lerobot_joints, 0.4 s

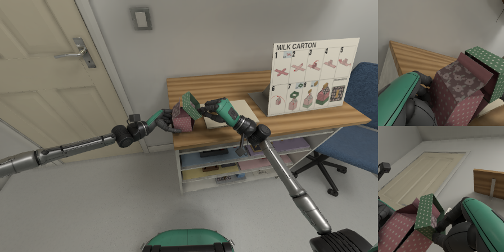R joints 15 24 -14 97 129 -41 -100, 538 -64 96, 54 76 -37, 15 34 93, 0, tips 17 41 124, 19 52 126, 6 45 62, -10 43 56, -22 42 51. L joints 65 51 -89 97 61 8 73, 538 26 30, 2 -92 -40, -99 5 -16, 45, tips 16 -7 124, 15 -91 126, 7 -43 70, -10 -41 62, -21 -40 56. Torso joints 240. Base. Head -2 41. Camera 140 -3 450, 67 -2 -74, -3 -100 0
{"right_j1.pos": 14.8, "right_j2.pos": 23.9, "right_j3.pos": -14.0, "right_j4.pos": 97.0, "right_j5.pos": 129.2, "right_j6.pos": -41.3, "right_j7.pos": -99.5, "right_grip.pos": 0, "right_thumb_x.pos": 16.9, "right_thumb_y.pos": 40.6, "right_thumb_z.pos": 124.3, "right_index_x.pos": 19.0, "right_index_y.pos": 51.5, "right_index_z.pos": 125.8, "right_middle_x.pos": 6.2, "right_middle_y.pos": 45.2, "right_middle_z.pos": 62.3, "right_ring_x.pos": -10.1, "right_ring_y.pos": 43.4, "right_ring_z.pos": 55.6, "right_little_x.pos": -22.1, "right_little_y.pos": 42.0, "right_little_z.pos": 51.1, "left_j1.pos": 64.7, "left_j2.pos": 51.3, "left_j3.pos": -88.9, "left_j4.pos": 97.4, "left_j5.pos": 60.6, "left_j6.pos": 7.9, "left_j7.pos": 72.5, "left_grip.pos": 47, "left_thumb_x.pos": 15.5, "left_thumb_y.pos": -6.9, "left_thumb_z.pos": 123.7, "left_index_x.pos": 15.3, "left_index_y.pos": -90.8, "left_index_z.pos": 126.1, "left_middle_x.pos": 6.6, "left_middle_y.pos": -43.4, "left_middle_z.pos": 69.8, "left_ring_x.pos": -10.2, "left_ring_y.pos": -40.7, "left_ring_z.pos": 61.7, "left_little_x.pos": -21.3, "left_little_y.pos": -40.0, "left_little_z.pos": 55.8, "t1.pos": 240.2, "forward.pos": 0.0, "left.pos": 0.0, "turn_left.pos": 0.0, "pan.pos": -1.7, "tilt.pos": 40.6}

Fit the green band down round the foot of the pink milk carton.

{"right_j1.pos": 15.0, "right_j2.pos": 23.2, "right_j3.pos": -14.9, "right_j4.pos": 97.4, "right_j5.pos": 128.3, "right_j6.pos": -40.1, "right_j7.pos": -99.2, "right_grip.pos": 0, "right_thumb_x.pos": 21.4, "right_thumb_y.pos": 54.8, "right_thumb_z.pos": 119.2, "right_index_x.pos": 19.4, "right_index_y.pos": 37.0, "right_index_z.pos": 119.9, "right_middle_x.pos": 6.2, "right_middle_y.pos": 44.3, "right_middle_z.pos": 63.0, "right_ring_x.pos": -10.3, "right_ring_y.pos": 43.7, "right_ring_z.pos": 55.3, "right_little_x.pos": -21.7, "right_little_y.pos": 42.1, "right_little_z.pos": 51.2, "left_j1.pos": 64.7, "left_j2.pos": 51.3, "left_j3.pos": -88.9, "left_j4.pos": 97.4, "left_j5.pos": 60.6, "left_j6.pos": 7.9, "left_j7.pos": 72.5, "left_grip.pos": 46, "left_thumb_x.pos": 14.7, "left_thumb_y.pos": -7.2, "left_thumb_z.pos": 123.7, "left_index_x.pos": 15.4, "left_index_y.pos": -90.5, "left_index_z.pos": 126.3, "left_middle_x.pos": 6.6, "left_middle_y.pos": -43.4, "left_middle_z.pos": 70.6, "left_ring_x.pos": -10.3, "left_ring_y.pos": -40.7, "left_ring_z.pos": 61.5, "left_little_x.pos": -21.5, "left_little_y.pos": -40.2, "left_little_z.pos": 55.8, "t1.pos": 240.2, "forward.pos": -0.1, "left.pos": 0.0, "turn_left.pos": 0.0, "pan.pos": -1.9, "tilt.pos": 40.6}
